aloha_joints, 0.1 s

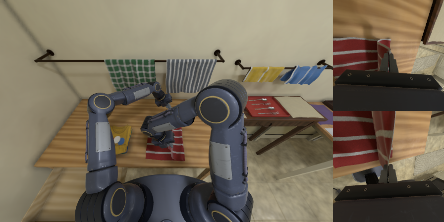R joints -45 45 2 109 -33 67 72, 320 -23 988, 0 -42 -91, 0 -91 42, 2. L joints 4 65 39 63 -33 57 31, 614 -24 987, 5 -47 -88, 0 -88 47, 2. Torso joints 586. Base. Head 0 49. Camera 52 1 1597, 66 0 -75, 0 -100 0
[0.078, 1.141, 0.673, 1.092, -0.584, 1.000, 0.536, 0.02, -0.788, 0.791, 0.036, 1.897, -0.581, 1.163, 1.259, 0.02, 0.586, 0.000, 0.000, 0.000, 0.000, 0.851]

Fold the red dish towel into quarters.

[0.133, 1.156, 0.703, 1.117, -0.614, 0.984, 0.519, 0.01, -0.809, 0.865, 0.036, 1.850, -0.579, 1.163, 1.285, 0.00, 0.585, 0.000, 0.000, 0.000, -0.002, 0.851]
